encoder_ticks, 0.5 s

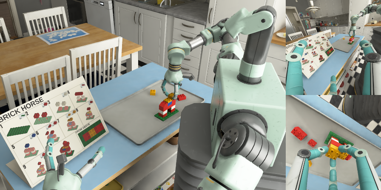R joints 41 100 -59 131 -120 84 135, 267 -455 932, 1 1 -100, 58 81 1, 31, tips 0 -23 145, 22 11 146, -21 11 146. L joints 33 39 2 93 -96 109 -154, 486 232 1116, 11 -98 -14, -91 -16 38, 142, tips 0 82 147, 71 -41 147, -71 -41 147. Torso joints 397. Base. Camera 203 729 1676, 15 -83 -54, -98 -19 1
2513,3183,1377,3538,678,3008,3589,31,0,-23,145,22,11,146,-21,11,146,2427,2489,2075,3108,952,3286,291,142,0,82,147,71,-41,147,-71,-41,147,397,0,0,2048

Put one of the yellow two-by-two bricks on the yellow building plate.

2507,3174,1370,3535,669,3001,3598,16,0,-18,143,8,7,141,-7,7,141,2429,2489,2074,3106,951,3285,291,142,0,82,147,71,-41,147,-71,-41,147,397,0,0,2048
